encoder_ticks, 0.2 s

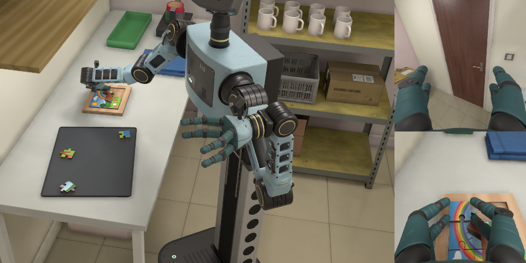R joints 17 30 38 40 140 66 1, 250 -749 48, -40 -64 -66, -85 52 1, 34, tips 19 -25 131, 19 25 131, -19 27 131, -19 -27 131. L joints 3 44 74 132 -97 85 -100, 361 469 627, 99 -8 -7, -9 -99 -12, 112, tips 19 66 131, 19 -66 131, -19 -66 131, -19 66 131. Torso joints 832. Base. Camera 802 1316 1381, -37 -71 -60, -90 43 4
2241,2392,2481,2503,3644,2793,2063,34,19,-25,131,19,25,131,-19,27,131,-19,-27,131,2086,2554,2884,3550,946,3020,911,112,19,66,131,19,-66,131,-19,-66,131,-19,66,131,832,0,0,2048

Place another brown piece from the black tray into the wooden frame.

2243,2394,2484,2501,3648,2792,2057,54,19,-37,131,19,37,131,-19,10,125,-19,-10,125,2086,2554,2883,3550,945,3020,911,112,19,66,131,19,-66,131,-19,-66,131,-19,66,131,832,0,0,2048
